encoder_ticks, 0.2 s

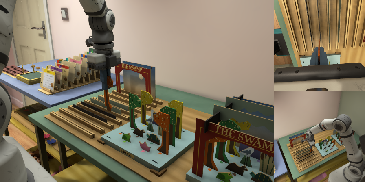R joints -26 26 111 1 43 -66, 504 215 145, 1 1 -100, 100 3 1, 3. Torso joints 475. Base. Camera 21 -421 411, 67 66 -34, 70 -71 -1
1756,2338,3308,2055,2534,1292,3,475,0,0,2048

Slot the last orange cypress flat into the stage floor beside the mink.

1811,2275,3423,2053,2488,1238,0,475,0,0,2048
